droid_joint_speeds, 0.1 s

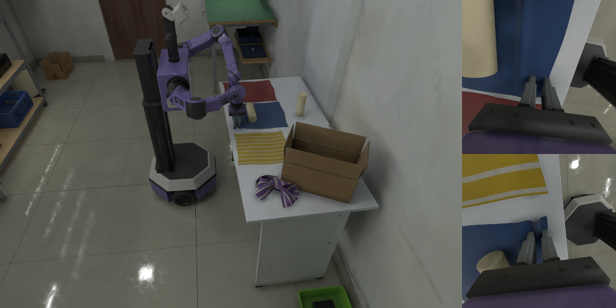R joints 136 68 40 130 72 90 117, 390 -263 13, 0 0 -100, -100 0 0, 16. L joints 119 1 64 97 98 75 -29, 393 -78 13, 0 0 -100, -100 1 0, 16. Torso joints 560. Base. Camera 240 -1696 1102, 6 73 -68, 100 -9 -1

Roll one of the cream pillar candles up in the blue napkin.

[0.00, 0.00, 0.00, 0.00, 0.00, 0.00, 0.00, 0.86, 0.00, 0.00, 0.00, 0.00, 0.00, 0.00, 0.00, 0.86, 0.000, 0.000, 0.000, 0.00]
